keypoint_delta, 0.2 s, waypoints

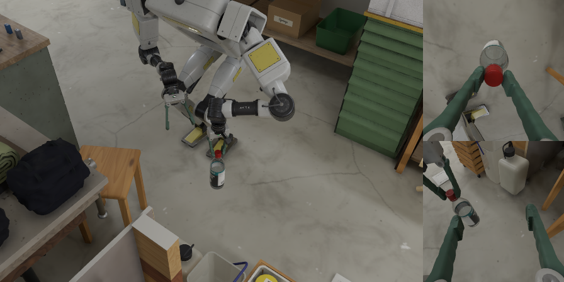R -155 1405 1528, 24 58 -78, -96 0 -29, 115. L 30 1484 1417, 0 100 -1, -95 0 -30, 33. Camera 1923, 0 70 71, 100 0 0

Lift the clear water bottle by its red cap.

R501502498498496496506496499 L475483503532499513472499490
